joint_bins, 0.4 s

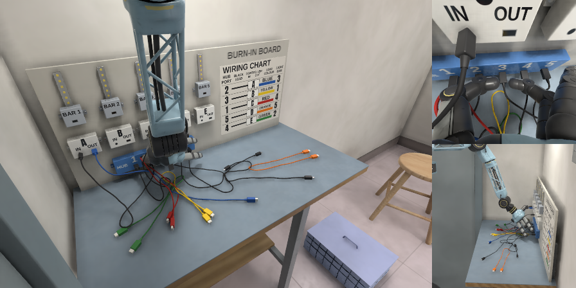R joints -44 82 -13 80 39 -26 87, 834 405 60, 74 7 -67, 12 -99 3, 16, tips 0 -20 157, 30 121 161, 0 19 160, -30 123 158. Torso joints 772. Camera 146 393 505, 83 -22 -51, -27 -96 -3

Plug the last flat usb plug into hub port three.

129 124 131 136 123 123 130 35 128 126 128 128 129 126 128 129 128 128 128 128 128
